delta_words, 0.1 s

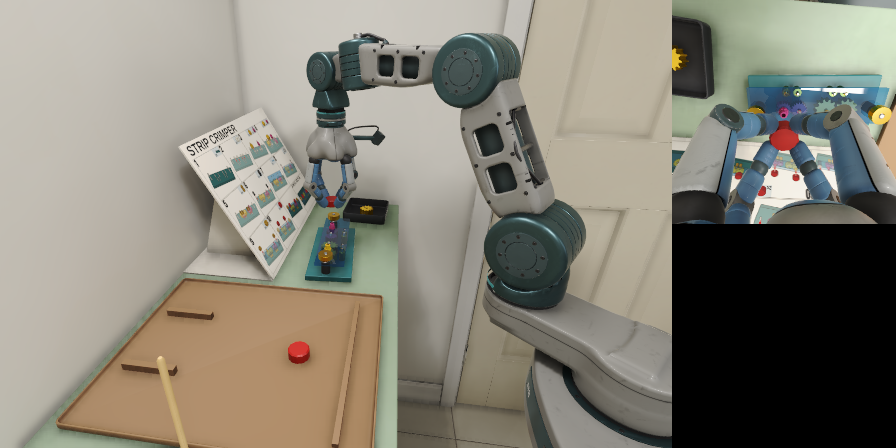R -10 317 782, 0 100 0, -76 0 -65, 25, tips 0 -22 156, 22 0 156, 0 22 156, -22 0 156. Base. Camera 1232, 0 44 90, 100 0 0

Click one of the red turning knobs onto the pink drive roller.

R down 6 tipaway 0 close 15t500518491i472500484m500473485r528500485 B500500500
